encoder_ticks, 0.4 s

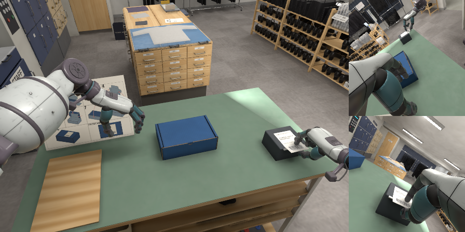R joints 57 79 -71 136 -17 -59 99, 584 -311 907, 50 1 -86, 86 -7 50, 7, tips 21 39 153, 23 79 155, 9 54 93. L joints 99 58 -75 85 116 -76 -66, 729 325 1015, -1 1 -100, -2 100 1, 72, tips 22 -12 153, 30 -105 155, 5 -105 154. Torso joints 482. Base. Camera 140 253 1535, 76 -14 -64, -21 -98 -3
2695,2942,1237,3592,1851,1378,3176,7,21,39,153,23,79,155,9,54,93,3171,2707,1190,3012,3364,1181,1293,72,22,-12,153,30,-105,155,5,-105,154,482,0,0,2048

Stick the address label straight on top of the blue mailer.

2703,2929,1249,3588,1882,1359,3169,1,21,44,153,23,74,154,9,54,94,3170,2707,1190,3011,3364,1181,1293,72,22,-12,153,30,-105,155,5,-105,154,482,0,0,2048
